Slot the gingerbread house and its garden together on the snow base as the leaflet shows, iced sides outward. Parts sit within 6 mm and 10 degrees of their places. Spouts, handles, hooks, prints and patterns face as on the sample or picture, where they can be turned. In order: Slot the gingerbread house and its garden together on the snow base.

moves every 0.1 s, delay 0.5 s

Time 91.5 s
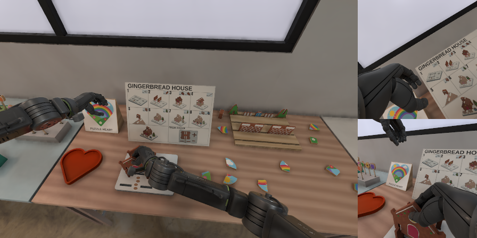C547 R457638324434574509497486599004t513529604i518545606m504544605r489540602l476541592e558617271 L428601358529589535489540409029t513482604i518440605m504440605r489440602l477438592e375556258

R502506498
R502506498
R501506499
R501506499
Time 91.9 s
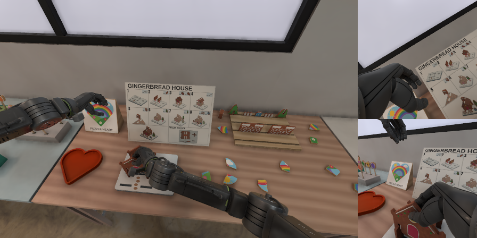C547 R457640324434574508496486599004t513529604i518545606m504544605r489540602l476541592e558617271 L428601358529589535489540409029t513482604i518440605m504440605r489440602l477438592e375556258

R501505499
R501506499
R501506499
R501506499
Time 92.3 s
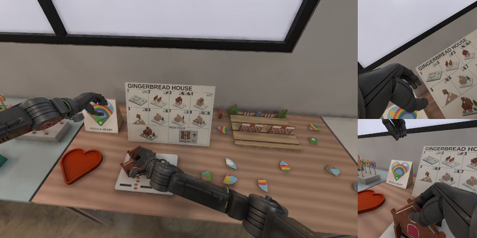C547 R457643324434574508496486599004t513529604i518545606m504544605r489540602l476541592e558618270 L428601358529589535489540409029t513482604i518440605m504440605r489440602l477438592e375556258

R501505499
R501506499
R501506499
R501505499
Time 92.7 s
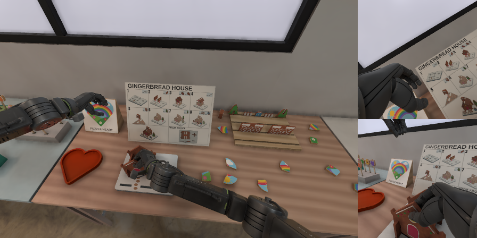C547 R457645324434575508496486599004t513529604i518545606m504544605r489540602l476541592e557618269 L428601358529589535489540409029t513482604i518440605m504440605r489440602l477438592e375556258

R501503499
hold
Rt498512496i499490496r501496498
R501499499
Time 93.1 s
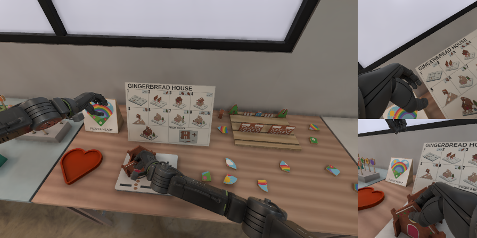C547 R457647324434575508496486599004t513529604i518545606m504544605r489540602l476541592e557619268 L428601358529589535489540409029t513482604i518440605m504440605r489440602l477438592e375556258

hold
hold
hold
hold
hold
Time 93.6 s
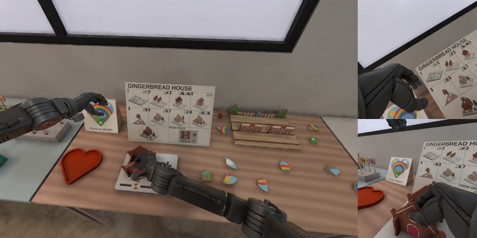C547 R457648324434574508496486599004t513529604i518545606m504544605r489540602l476541592e557619268 L428601358529589536489540409029t513482604i518440605m504440605r489440602l477438592e375556258

Rt498510497i499492497r501497498
R501499499t499504499i499497499r500499499
Rt500499500i500501500m500501500r500501500
R501498499t500499500i500501500r500501500l500502500
Rt500498500i500502500m500502500r500502500l500503500
Rt500498500i500502500m500503500r500503500l500503500
R502497499t500496499i500506499m500507500r500506500l500506500
R503493498t500491500i500513499m500513500r500516500l499514500
R506485498m500512500l500515500
R510478498t499496500r500511500
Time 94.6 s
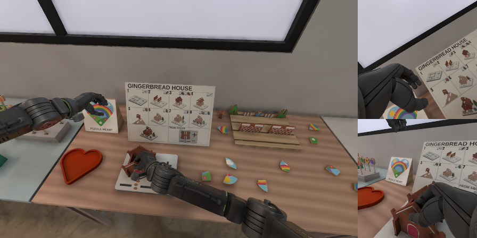C547 R457648324434575508497486599007t513526605i518546606m504545605r489542602l477542592e557619268 L428601358529589535489540409029t513482604i518440605m504440605r489440602l477438592e375556258

R517471499501500499500r500505500l501507500
R524467500501501499500
R533469502501501498500e529490509
R539472503501501497500e534488508
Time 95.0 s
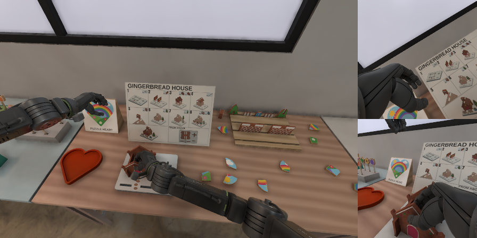C547 R457647324434574508497486599023t513520604i518556605m504555605r489553602l476552592e557619268 L428601358529589535489540409029t513482604i518440605m504440605r489440602l477438592e375556258

R545476504502501497500e538486506
R548479505502501496500e540485503
R551481505502502496500e542484500
R552481506502502496500e542482499
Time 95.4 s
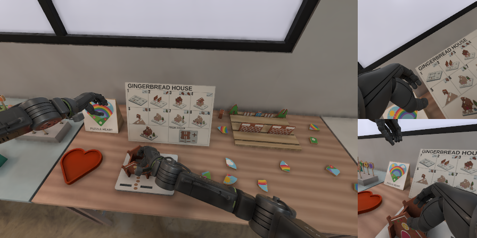C547 R463637324435575510497485599030t512518604i518560605m504560605r489560602l477562592e562618270 L428601358529589535489540409029t513482604i518440605m504440605r489440602l477438592e375556258

R554482506502502496500e543481496
R554482506502502496500e543479495
R554482507502502496500e543476493
R554483507502502496500
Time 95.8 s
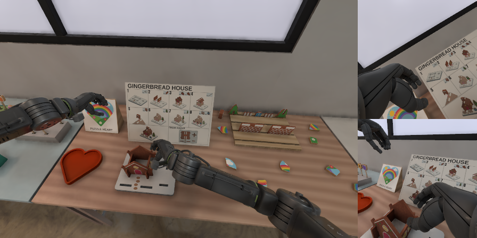C547 R478629326438577512498483599030t512518604i518560605m504560605r489561602l477562592e575614271 L428601358529589535489540409029t513482604i518440605m504440605r489440602l477438592e375556258

R555483509502502496500
R555484510502502496500
R554483511502502496500
R554484511502502496500
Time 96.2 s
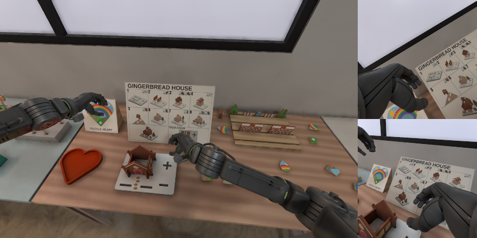C547 R496623329442580515500481598030t512518604i518560605m504560605r489561602l477562592e589607270 L427601358529589535489540409029t513482604i518440605m504440605r489440602l477438592e375556257

R555484510502502496500
R555484508502502496500e532465481
R555484506502502495500
R555485504502502496500
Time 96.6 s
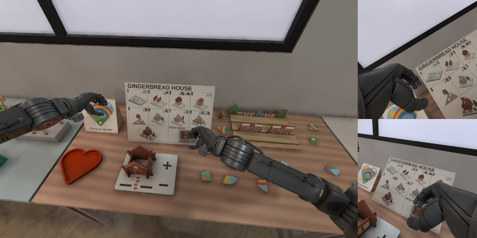C547 R515618332446582519501479598030t512518604i518560605m504560605r489561602l477562592e603598266 L427601358529589535489540409029t513482604i518440605m504440605r489440602l477438592e375556257

R555485502502502496500
R555485501502502496500
R555485501503502496500
R556485502503502495500
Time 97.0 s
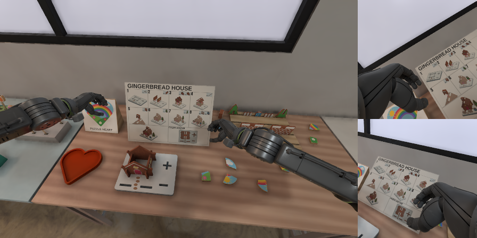C547 R534612336451584522502476597030t512518604i518560605m504560605r489561602l477562592e615588260 L427601358529589535489540409029t513482604i518440605m504440605r489440602l477438592e375556257

R557486504503502495500
R557486505502502496500
R555487505502502496500
R554488505502502496500
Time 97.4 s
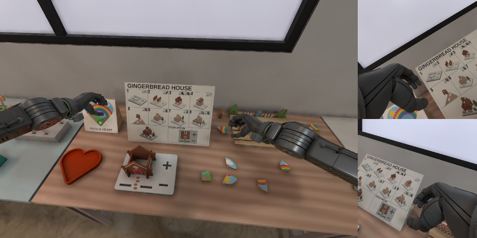C547 R552607337456586525503474596030t512518604i518560605m504560605r489561602l477562592e624576251 L427601358529589536489540409029t513482604i518440605m504440605r489440602l477438592e375556257

R551490505503502496500
R548492505503502497500
R540496505502502497500
R532499504
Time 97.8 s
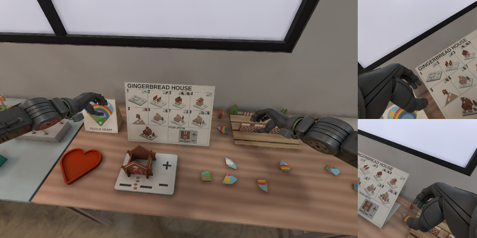C547 R572603339461587528504471596030t512518604i518560605m504560605r489561602l477562592e628567242 L427601358529589536489540409029t513482604i518440605m504440605r489440602l477438592e375556258

R521502502501501498500
R512503500
R505503499
hold
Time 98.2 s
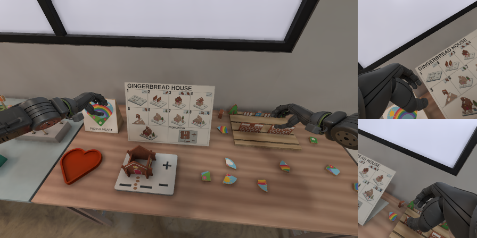C547 R589600341465588531504468595030t512518604i518560605m504560605r489561602l477562592e630561236 L427600358529589536489540409029t513482604i518440605m504440605r489440602l477438592e375556258

hold
hold
hold
hold
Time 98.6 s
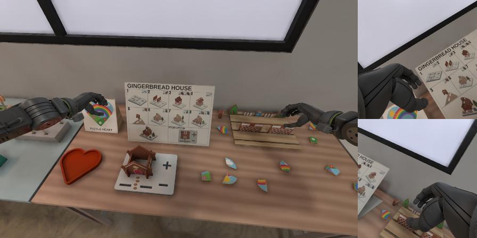C547 R596600342467588533505467594030t512518604i518560605m504560605r489561602l477562592e630560234 L427601358528589535489540409029t513482604i518440605m504440605r489440602l477438592e374556258

R499499499
R498499499
hold
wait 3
B503494500
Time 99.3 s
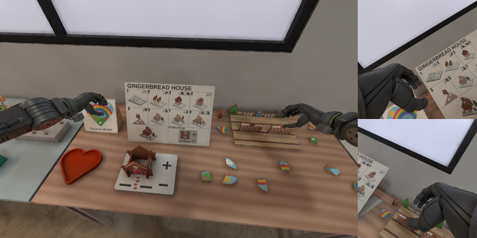C547 R597601342467589533505467594030t512518604i518560605m504560605r489561602l477562592e630560234 L427600358528589535489540409029t513482604i518440605m504440605r489440602l477438592e375556258

B508485500
B514473500
B518463500
B523454500
B527448500
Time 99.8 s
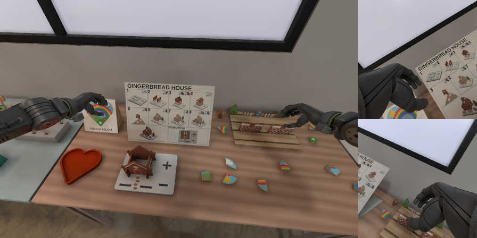C547 R596600342467589533505467594030t512518604i518560605m504560605r489561602l477562592e630560235 L427601358528589536489540409029t513482604i518440605m504440605r489440602l477438592e375556258

B529443500
B530441500
R499499498 B530441500
B529443500
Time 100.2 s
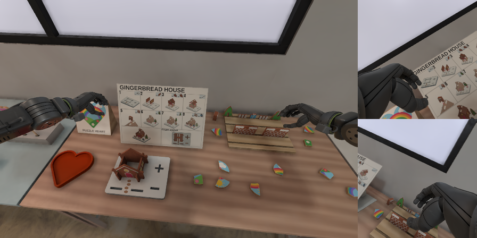C547 R597600343467589533505467594030t512518604i518560605m504560605r489561602l477562592e629560234 L428601358529589536489540409029t513482604i518440605m504440605r489440602l477438592e374556258

B527446500
B524452500
B520461500
B515471501
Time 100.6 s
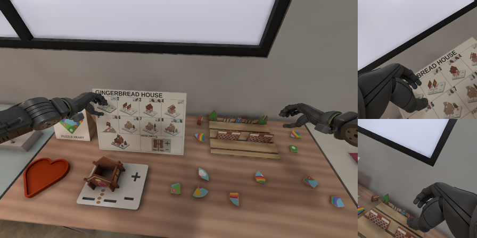C547 R596601342467589533505467594030t512518604i518560605m504560605r489561602l477562592e627560233 L427601358528589535489540409029t513482604i518440605m504440605r489440602l477438592e371556256

B510481501
hold
hold
hold
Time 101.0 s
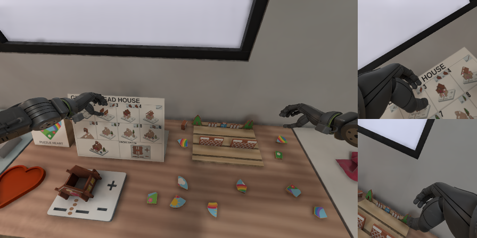C547 R596601342467588533505467594030t512518604i518560605m504560605r489561602l477562592e626560233 L427600358528589535489540409029t513482604i518440605m504440605r489440602l477438592e371556256

hold
hold
hold
hold
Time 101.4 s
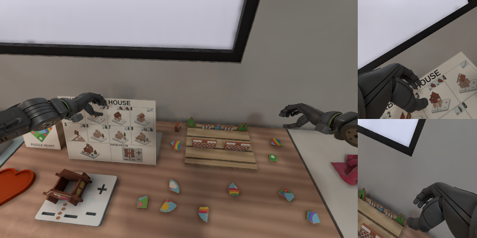C547 R595601342467588533505467594030t512518604i518560605m504560605r489561602l477562592e629560234 L426600357528589535489540409029t513482604i518440605m504440605r489440602l477438592e373556256

hold
hold
hold
hold
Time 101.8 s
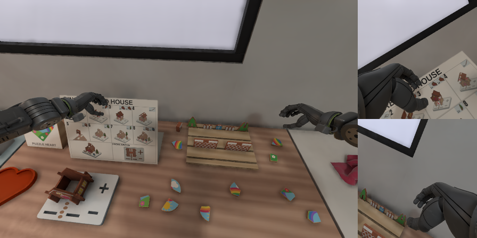C547 R596601342467589533505467594030t512518604i518560605m504560605r489561602l477562592e630560235 L427601358529589536489540409029t513482604i518440605m504440605r489440602l477438592e375556258

hold
hold
L501498499t500503500i500496500m500496500r500496500l500497500
L502496498
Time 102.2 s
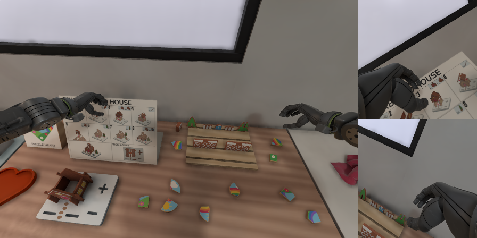C547 R596601342467588533505467594030t512518604i518560605m504560605r489561602l477562592e630560235 L427600358528589536489540409029t513482604i518440605m504440605r489440602l477438592e375556258

L506492498
L511490499499500501500
L521490500498501501500
L531491500497501501500
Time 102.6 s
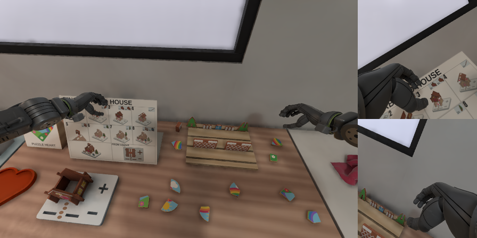C547 R596601342467589533505467594030t512518604i518560605m504560605r489561602l477562592e630560234 L427601358528589535489540409029t513482604i518440605m504440605r489440602l477437592e374556258

L541495500496502501500
L547500500496502502500
L550505500496502502500
L550508500496501502500
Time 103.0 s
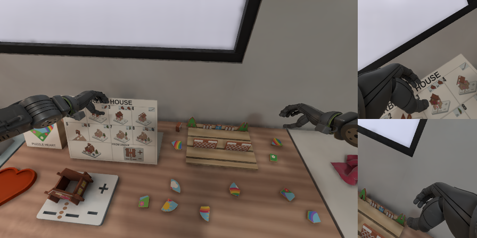C547 R596601342467589533505467594030t512518604i518560605m504560605r489561602l477562592e630560235 L430598358528589535489539409035t513485604i518437605m504436605r489436602l477435592e375556258

L549510500496501501500
L549512499496501502500e523506538
L549513499496502502500e526506538
L549514499496502502500e528507537
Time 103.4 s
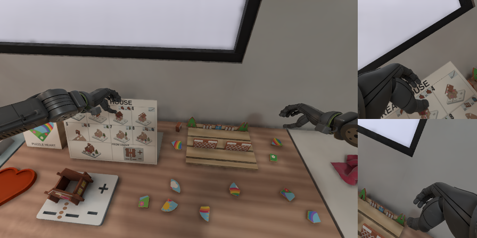C547 R596601342467589533505467594030t512518604i518560605m504560605r489561602l477562592e630560235 L443597358527591530486535407035t513485604i518436605m504436605r489436602l477435592e377557266

L549516500496502501500e532508537
L549517500496502502500
L549517500496502502500
L549518499496502502500
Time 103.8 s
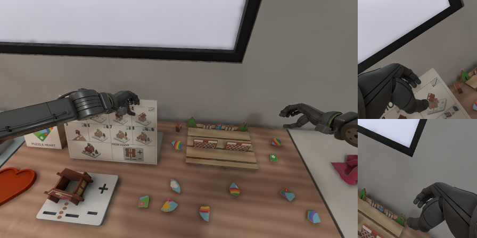C547 R596601342467589533505467594030t512518604i518560605m504560605r489561602l477562592e630560234 L460601358525593525484530406035t513485604i518436605m504436605r489436602l477435592e384559278

L550519499496501502500
L550520499496501502500
L550521500496501502500e546510526
L550521500496502502500
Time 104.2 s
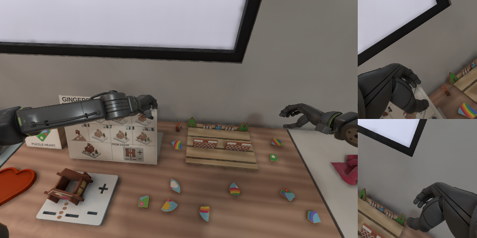C547 R596601342467589533505467594030t512518604i518560605m504560605r489561602l477562592e630560234 L477607358524595520482524405035t513485604i518436605m504436605r489436602l477435592e394561291

L549522500496502502500
L548523500496502502500
L547524499496502502500
L546524499496502502500e550512510
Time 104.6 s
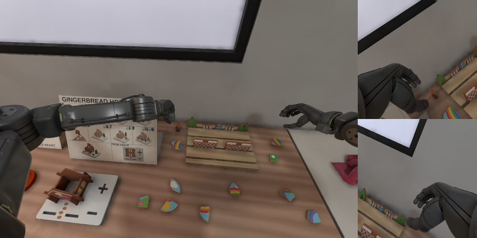C547 R596601342467589533505467594030t512518604i518560605m504560605r489561602l477562592e630560234 L495614358521597514479519404035t513485604i518436605m504436605r489436602l477435592e407566301

L545525499496501502500e551511507
L543526500497501502500e551511504
L541528500497501501500
L538529500497502501500
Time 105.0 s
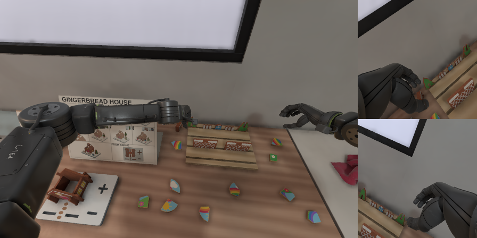C547 R596601342467589533505467594030t512518604i518560605m504560605r489561602l477562592e630560234 L512622359519598509477513404035t513485604i518436605m504436605r489436602l477435592e424570308

L532531500497502501500
L526530500497501502500
L516527500
L509522500499500501500
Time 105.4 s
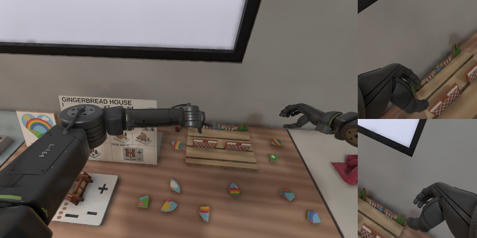C547 R596601342467589533505467594030t512518604i518560605m504560605r489561602l477562592e629560234 L527631359516599503475507403035t513485604i518436605m504436605r489436602l477435592e441574311

L502515500
L500509500
L498504499
hold
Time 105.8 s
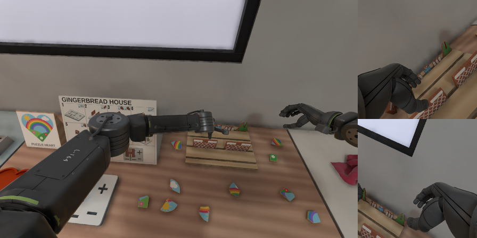C547 R596601342467589533505467594030t512518604i518560605m504560605r489561602l477562592e629560234 L539642359514599499473503404036t513485604i518436605m504436605r489436602l477435592e456579309

hold
hold
L497502499t500495500i500505500m500505500r500506500l500503500
L496505499
